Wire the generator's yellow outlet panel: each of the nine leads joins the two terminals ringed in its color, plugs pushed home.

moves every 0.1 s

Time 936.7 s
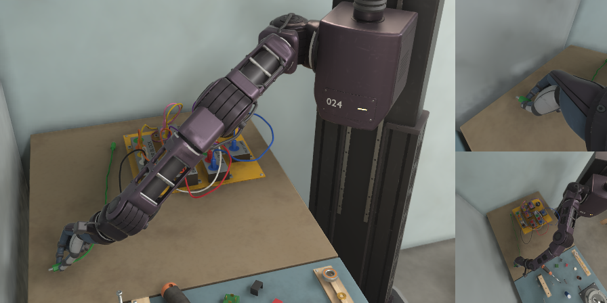C533 R414698457452581467444500583001t516530604i514549605m505538553r491536547l482535543e495625482

R513500479499505503500t500510496
R515501476499506503500
R515501476498507503500
R514500480498507502500
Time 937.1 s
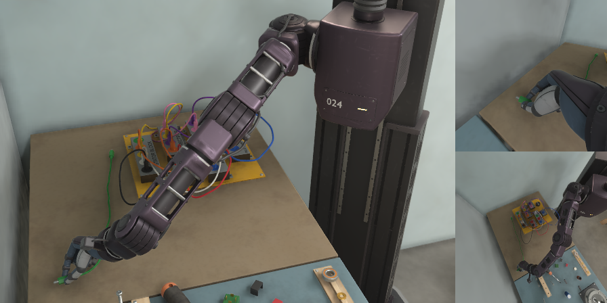C533 R419699448446579470451499587001t515530604i514549605m505538553r491536547l482535543e497632482

R509500492498509502500
R504500505499510501500
R497500520500512501500
R493499529500513500500e497499502
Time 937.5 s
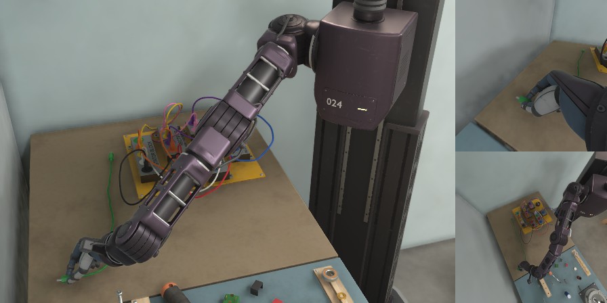C533 R420699449442578476462500592001t515530604i514549605m505538553r491536547l482535543e495639485

R491499534500514500500
R491499536500514499500
R491500537500514499500e496497501
R491500537500513499500e496498501
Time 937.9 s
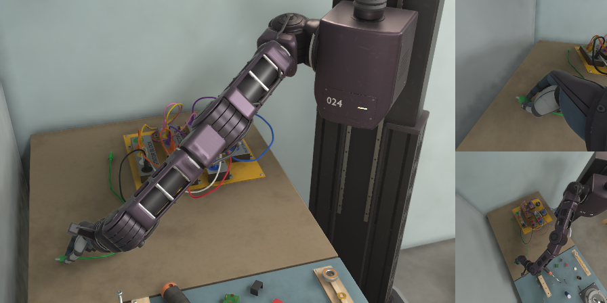C533 R415700465439579488482500598001t515530604i514549605m505538553r491536547l482535543e494636485

R491500537501513499500e495500504
R491500537501513499500e492500506
R491501537500512499500e490498506
R492501537500512499500
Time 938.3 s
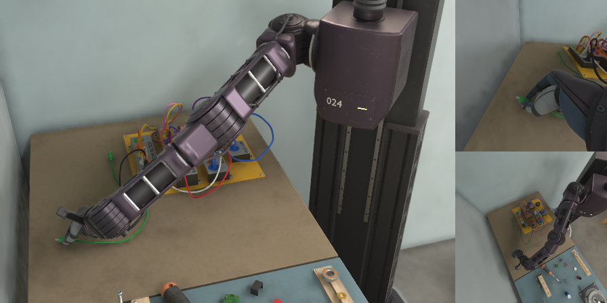C533 R412700479439580499498500600001t515530604i514549605m505538553r491536547l482535543e491636486

R493501534500511499500
R494503531500510498500
R496505523500507499500
R497506515500505499500
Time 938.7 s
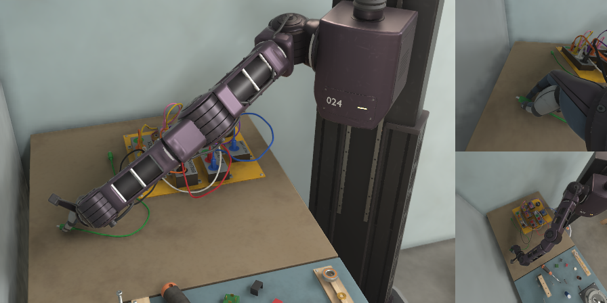C533 R409702490441581506510500600001t515530604i514549605m505538553r491536547l482535543e487636489

R499505508
R500503504500501500500t499510497
hold
hold
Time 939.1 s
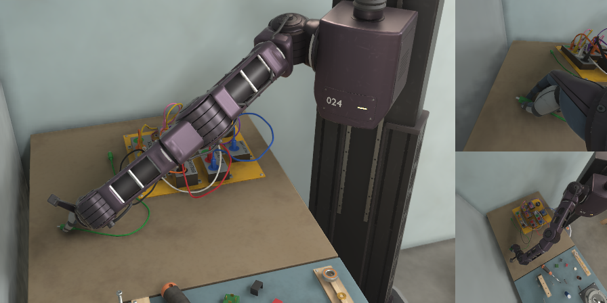C533 R409703492441581507511500599001t515529604i514549605m505538553r491536547l482535543e485638491

hold
Rt500505498i500495498
Rt501500500i500500501
Rt500498500i500502500
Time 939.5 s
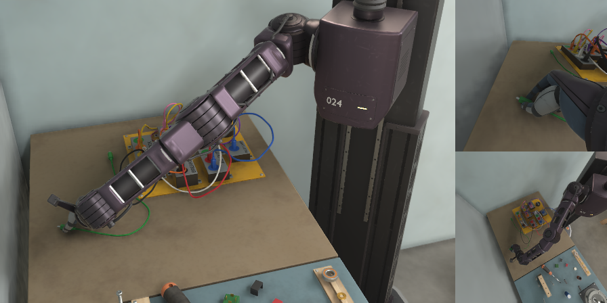C533 R409703492441581507511500599002t515529604i513549605m505538553r491536547l482535543e485638491

Rt500496500i500504500
hold
Rm500500501r500499501l500500501
Rt499498500i500502500m500500502r500500503l500499503
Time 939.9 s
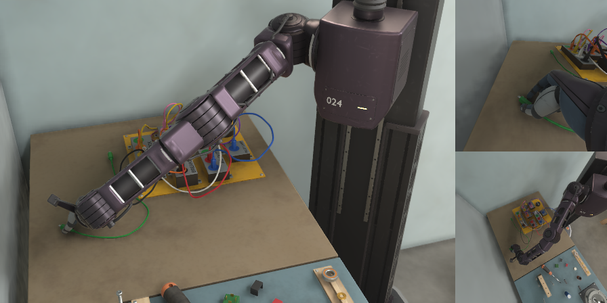C533 R409703492441581507511500599008t514525604i513553605m505538553r491536547l482535543e485638491

Rm500499506r500499504
Rt498499500i499501500m500499504r500499502l501498503
Rm500499506r500498504l501499503
R501500500r500499504l501499502
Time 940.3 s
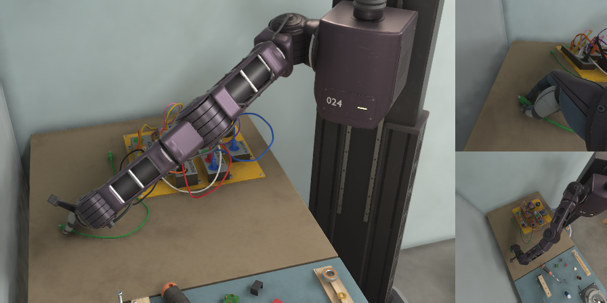C533 R409703492441581507511500599009t513524604i513555605m506536558r492534552l482533547e485638491

Rm500500504
Rl500500501
R501499501r500500501l500500501
hold
Rl500500501
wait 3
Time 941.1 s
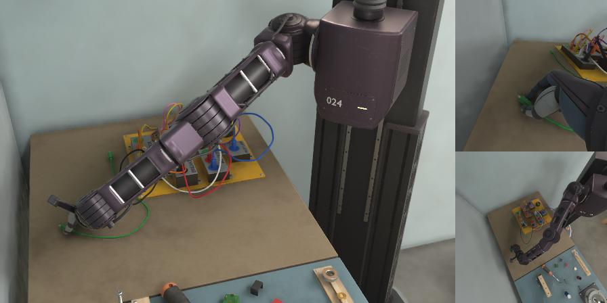C533 R409704492441581507511500599009t513524604i513555605m506536562r492534555l482532550e485638491

hold
R501494500
R501485500
R502475500
R502468500
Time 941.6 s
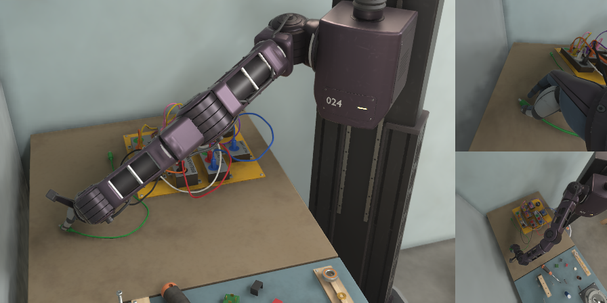C533 R408699492441581507511500599009t513524604i513555605m506536562r492534555l482532550e487634489

R502469501
R501474501
R501484501
R501492500
